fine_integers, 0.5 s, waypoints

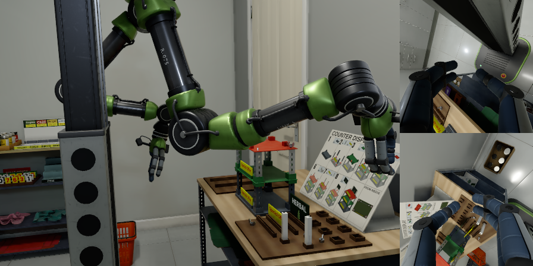R 556 -424 290, 40 19 -90, -74 -50 -44, 21, tips 0 -20 146, 12 18 147, -12 19 146. L 75 128 163, -21 -64 -74, -25 76 -60, 32, tips 0 25 145, 12 -24 147, -12 -24 146. Base. Camera 23 -1069 474, 18 97 -14, 98 -19 -3
55605,-42378,28987,-24144,13040,-3760,2145,0,-2000,14565,1151,1842,14676,-1152,1869,14647,7479,12844,16334,2331,-26784,9618,3208,0,2526,14527,1152,-2363,14657,-1151,-2421,14639,0,0,0

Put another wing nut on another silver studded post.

55496,-37795,24767,-29955,3696,-7160,2518,0,-2186,14562,1152,2054,14678,-1152,2082,14648,7481,12834,16335,2333,-26786,9612,3227,0,2484,14501,1151,-2336,14588,-1151,-2429,14633,-3,23,0
